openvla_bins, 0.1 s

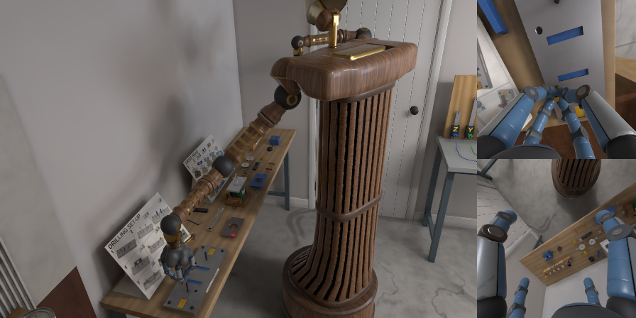R 383 -450 2242, 9 88 46, -98 0 18, 195, tips 0 -110 179, 109 0 179, 0 109 179, -109 0 179. L -249 508 1518, 7 88 47, 98 -14 13, 6, tips 0 12 178, 13 0 179, 0 -13 178, -13 0 179. Base. Camera 1195, -8 -88 -46

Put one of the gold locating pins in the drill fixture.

128 128 128 128 128 128 255 128 128 128 128 128 128 128 128 128 128 128 128 128 130 129 128 128 128 0 128 128 128 128 128 128 128 128 128 128 128 128 128 128 128
